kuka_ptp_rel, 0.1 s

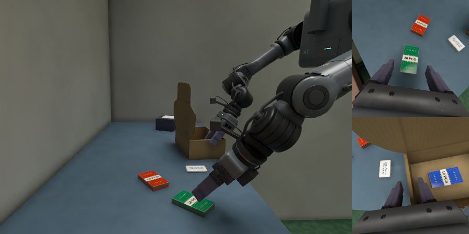R joints 53 7 -81 81 -48 -63 -61, 527 78 77, 57 9 -82, 16 -99 0, 40. L joints 64 59 -95 65 -26 21 -118, 608 430 70, 47 -42 -77, -66 -76 1, 81. Torso joints 488. Base. Camera 723 914 325, -6 -98 -18, -100 6 3

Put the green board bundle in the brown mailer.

R: PTP_REL {A1 -0.31, A2 -0.18, A3 2.22, A4 0.85, A5 -2.98, A6 -1.06, A7 0.94}
L: PTP_REL {A1 -0.73, A2 -2.15, A3 -0.09, A4 -2.58, A5 0.69, A6 0.42, A7 -0.02}
